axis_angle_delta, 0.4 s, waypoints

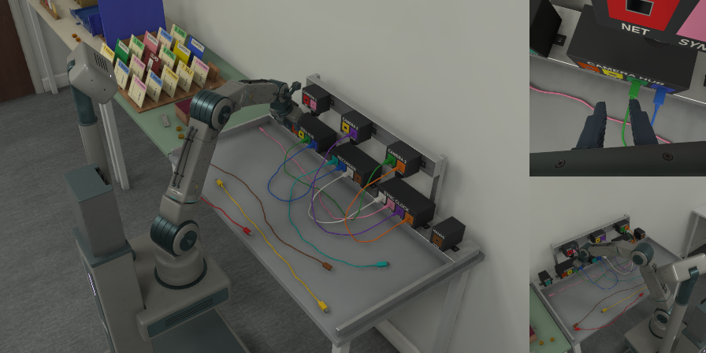R 651 235 129, 45 17 -88, 37 -93 1, 26. Base. Camera -367 -1210 1279, 41 67 -62, 84 -54 -2

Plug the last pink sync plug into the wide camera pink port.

position: -0.7 7.8 -0.3; rotation: 0.02 -0.01 1.00 28.3
base: 0.0 0.0 0.0
